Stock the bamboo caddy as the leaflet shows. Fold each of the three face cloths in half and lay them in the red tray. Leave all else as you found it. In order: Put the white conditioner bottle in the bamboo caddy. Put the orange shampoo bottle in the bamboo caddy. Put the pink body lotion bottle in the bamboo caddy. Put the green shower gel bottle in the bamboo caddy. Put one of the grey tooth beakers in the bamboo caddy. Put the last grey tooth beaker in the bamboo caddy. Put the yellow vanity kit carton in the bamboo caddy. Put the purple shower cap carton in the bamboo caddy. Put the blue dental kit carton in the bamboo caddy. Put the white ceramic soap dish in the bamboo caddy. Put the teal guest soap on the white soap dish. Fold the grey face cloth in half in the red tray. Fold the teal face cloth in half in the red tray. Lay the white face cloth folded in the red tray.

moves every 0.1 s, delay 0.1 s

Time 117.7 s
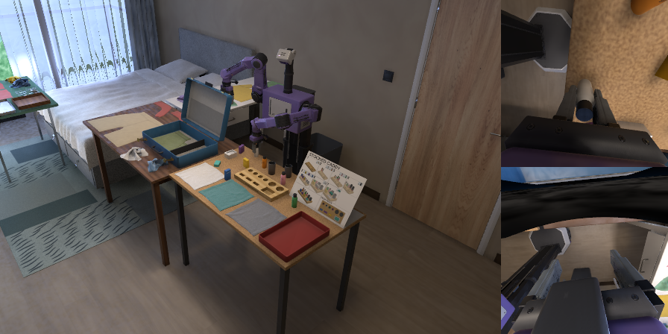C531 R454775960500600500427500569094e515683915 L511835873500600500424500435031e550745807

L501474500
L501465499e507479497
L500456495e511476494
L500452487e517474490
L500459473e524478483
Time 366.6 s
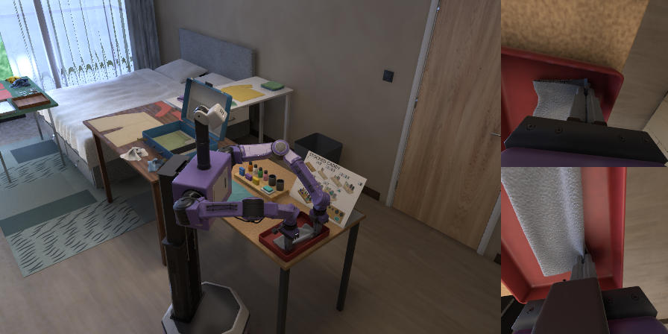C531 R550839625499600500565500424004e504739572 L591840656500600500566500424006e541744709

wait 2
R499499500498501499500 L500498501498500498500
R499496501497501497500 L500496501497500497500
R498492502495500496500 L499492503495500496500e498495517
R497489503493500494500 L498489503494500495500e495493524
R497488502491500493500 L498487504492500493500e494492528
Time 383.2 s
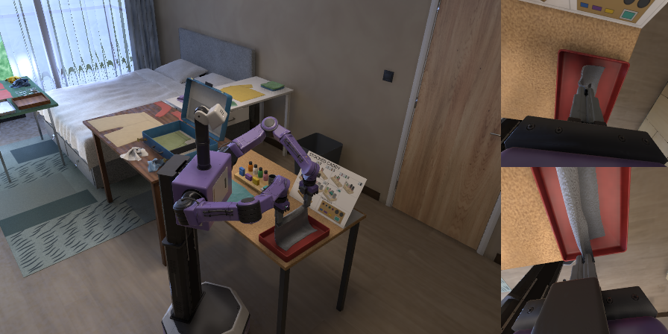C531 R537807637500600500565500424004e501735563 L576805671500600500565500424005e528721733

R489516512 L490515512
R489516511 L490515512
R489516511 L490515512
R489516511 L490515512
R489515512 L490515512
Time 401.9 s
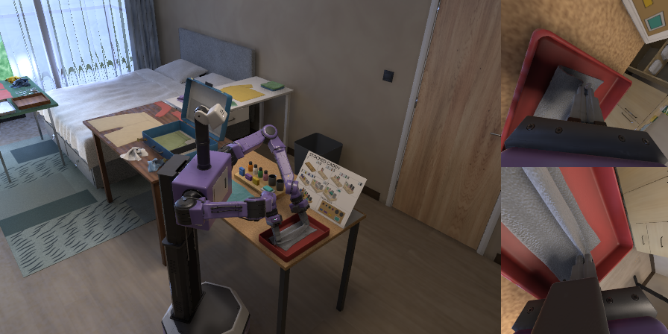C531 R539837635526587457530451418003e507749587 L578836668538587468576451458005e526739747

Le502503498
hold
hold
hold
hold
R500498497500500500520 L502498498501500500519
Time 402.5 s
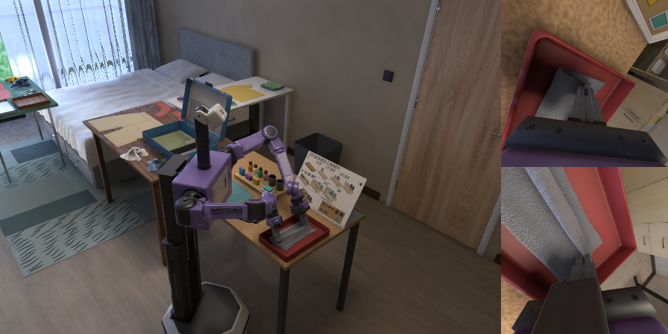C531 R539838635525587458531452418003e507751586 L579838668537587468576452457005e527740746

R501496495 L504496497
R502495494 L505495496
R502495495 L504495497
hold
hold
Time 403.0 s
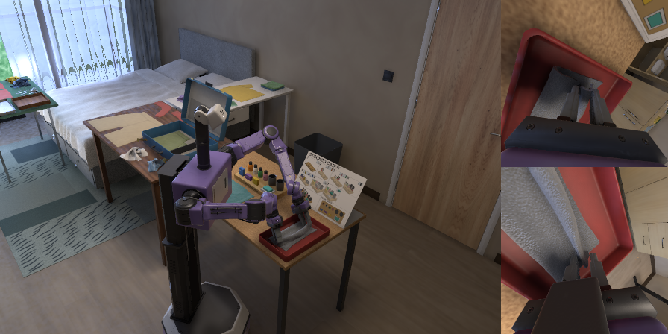C531 R539837633525587458531452418023e507750584 L580836667537587469576452456024e528739744

hold
hold
R500500500501499501500 L500500500501501502500
R500500500503498502500 L500500500502502503500
R500501500505496504500 L501501500504504505500
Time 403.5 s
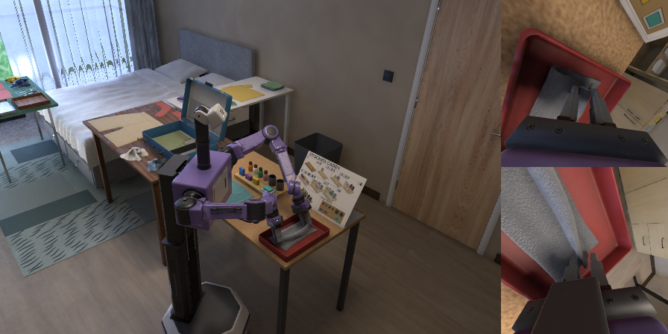C531 R539836633525588459532452418023e507750584 L580836667536588469576453456024e528739744

R500501500507495505500 L500501499506505506500
R500501501509493506500 L501501499508507508500
R500501500511492507500 L500501499509508509500
R500501501512491508500e496511470 L500501499510509510500
R501501501512491509497 L500501499510510510500
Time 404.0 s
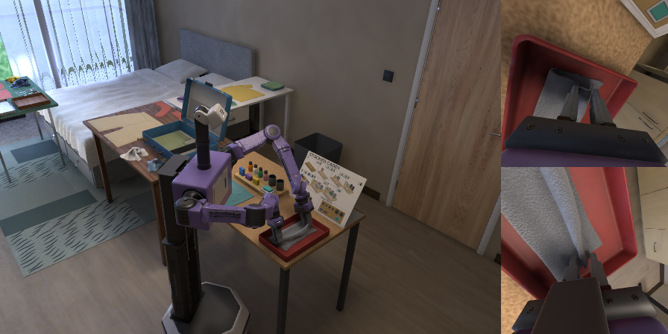C531 R539837634521593471542465417023e506752577 L581837667525594475576465445024e530736739

R500501501511490510500 L500501500511510510500
R500501501511490510500 L500501500511509510500
R500500501511491510500 L500501500511509510500
R499500501511491510500e494514481 L500501500511509509500
R499500500510492509500 L501500500510508508500
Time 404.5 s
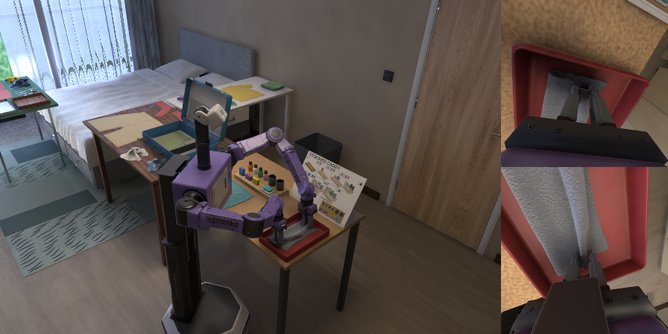C531 R539837634511599489557485419020e505756567 L581837667509599488571485432024e534736731

R499500500508493508500 L501500500509507507500
R499500500506495507500 L501500500508505505500
R499500500505496505500 L500500500506504504500
R500500500
hold
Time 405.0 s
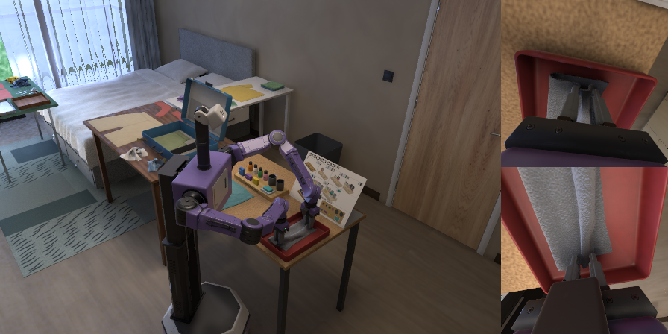C531 R539837634501600499565499424020e503760562 L581837667500600499566499425024e537736723

hold
hold
hold
L500500500500500500490
L500499500500500500490
L500499500500500500493
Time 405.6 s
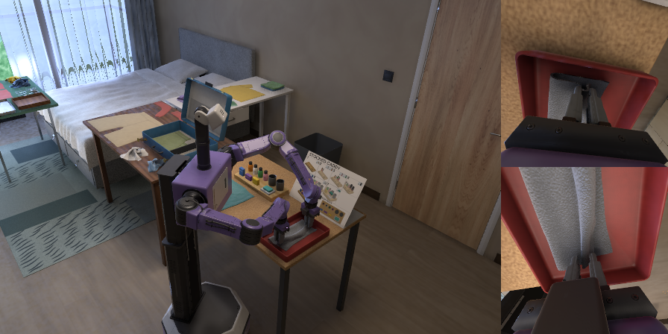C531 R539837634500600500565500424020e502761561 L581837667500600500565500424014e537737722

L500499500500500500493
L500500500500500500493
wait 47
L500499500
R500501500500500501500 L501498499
R499502500 L502496498
R499503500 L504494496
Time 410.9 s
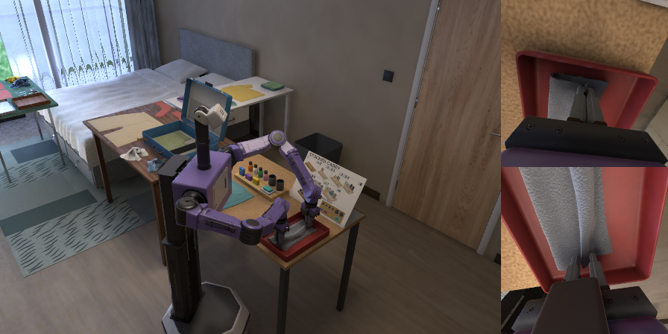C531 R539837634500600500565500424020e503761561 L581837667499600500565500424006e537736722

R499503500 L505493495501501499500
R500504500 L506494494
R500504500 L506499494
R500504500 L505504494
R500504500 L504508496
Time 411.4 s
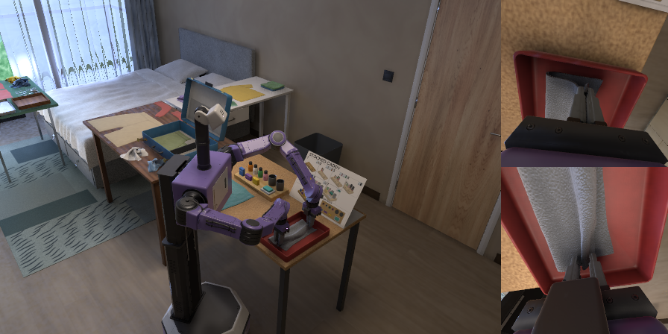C531 R539838634500600500565500424020e503761562 L583835665500600500565500424006e538736720

R500504500 L502510498
R500504500 L501510500
R500503500 L500509501
R499502500 L499508501
R499502500e499503499 L499506500
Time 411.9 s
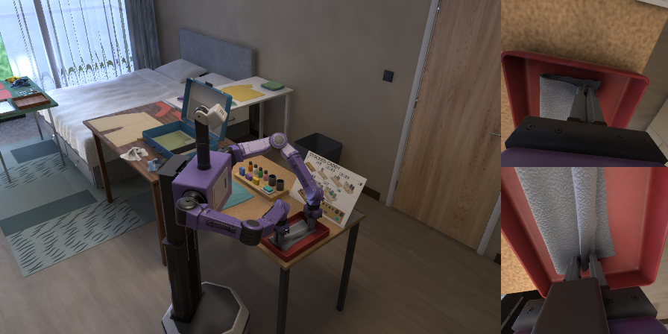C531 R539840634500600500565500424020e503762562 L584839664500600501565500424006e539738718

Re499503499
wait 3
L500501500
R500501500
hold
R500502500 L500501500
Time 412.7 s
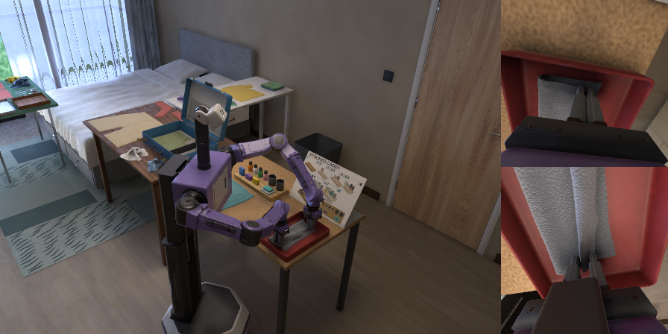C531 R539841634500600500565500424020e502763562 L584840664500600500565500424006e539739718

R500502500
R500502500
R500502500
R500502500 L500501500
R500502500
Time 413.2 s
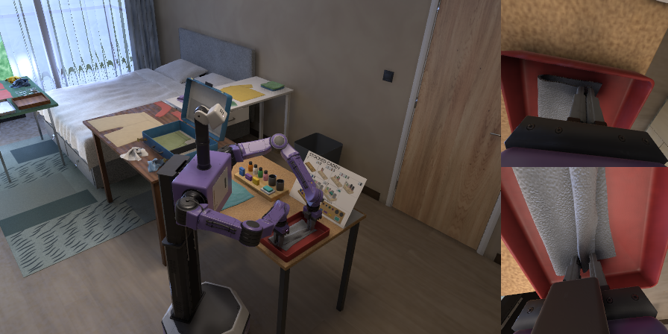C531 R539841634500600500565500424020e502763562 L584840664500600500565500424006e539739718

R500502500 L500502500
R501501499500500500505 L500501500500500500505
R501501498 L501501499
R502501497500500500507 L502501499500500500505
R503501496 L503500498
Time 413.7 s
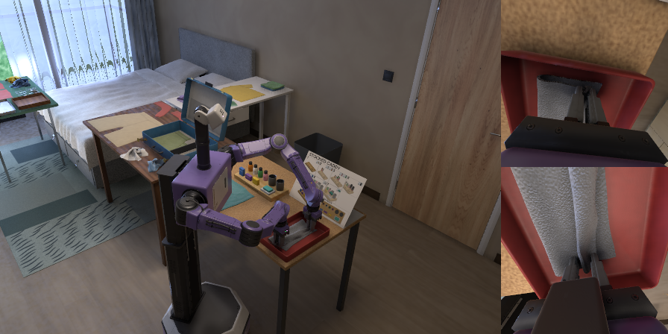C531 R539842634500600500565500424031e502764562 L584841664500600500565500424016e539739718

R503501496500500500507 L503500498500500500504
R503501495 L503501498
R503501496499500500506 L503502498500500500504
R503500495 L503502497
R503501496500500500505 L503501497500500500505
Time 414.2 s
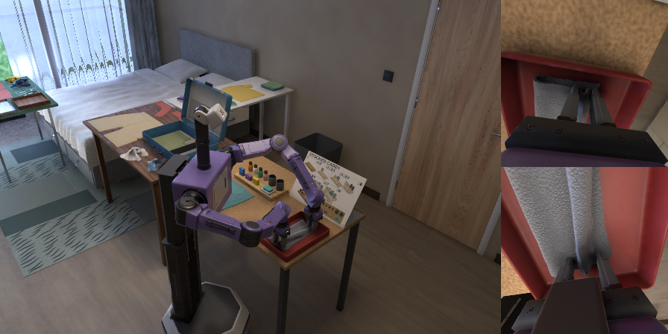C531 R540842632500600500565500424044e502763561 L585841664500600501565500424024e540740717

R503501496500500500500 L503501497
R503501496500500500506 L503502498500500500504
R503501496 L503502498
R502501496 L502502498
hold
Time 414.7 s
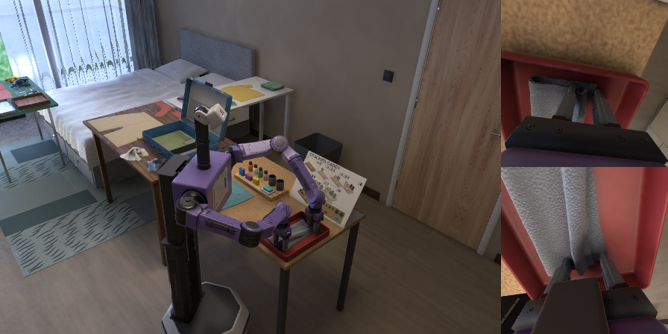C531 R541842631499600500565500424056e502763561 L586842663500600501565500424033e540741715

R501502498 L501501499
hold
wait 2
R501499500500500500497
R501498500500500500494
R501496500
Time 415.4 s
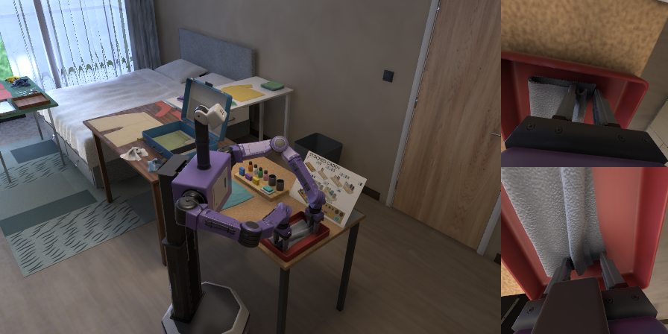C531 R541842631499600500565501424054e502763561 L586842662500600501565500424033e540741715

R500495501499499499493
R499494502
R498494504499499499487
R497496506500500500500
R496498508500500500497
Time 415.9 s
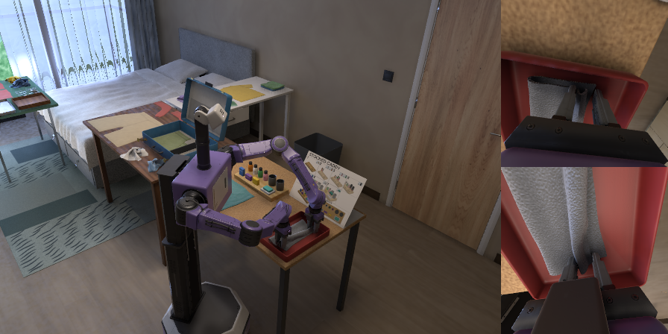C531 R541840631500600499566499424030e502762561 L586842662500600501565500424033e540741715

R496502507
R497504504
R499505502
R500504501
R500503500
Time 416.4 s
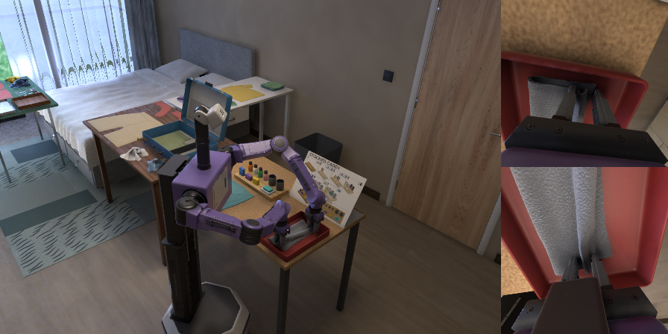C531 R540841633500600499566499424027e503762562 L586842662500600501565500424033e540741715

hold
hold
R500500500
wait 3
R500501500
R500502500
R500503500
hold
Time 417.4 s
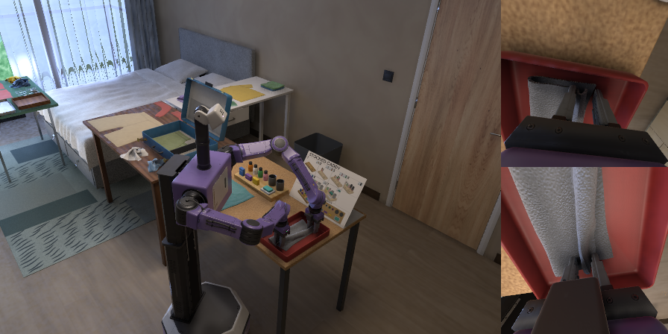C531 R540841633500600499566499424027e503762562 L586842662500600501565500424033e540741715

R500503500
R500502500500500500505
R501501499
R502501498500500500505
R503501497
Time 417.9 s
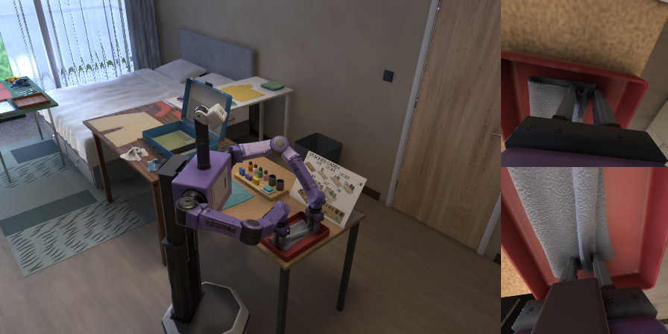C531 R540842633500600499566499424032e503762563 L586842662500600501565500424033e540741715

R503501496500500500506
R504501496
R503502496500500500505
R504502496
R503501496500501500504
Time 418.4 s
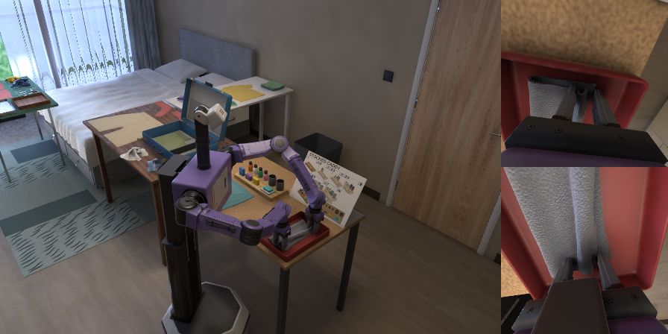C531 R541842632500600500566500425047e503762562 L586842662500600501565500424033e540741715

R504501495
R504501495500500500505
R504502495
hold
R502501497
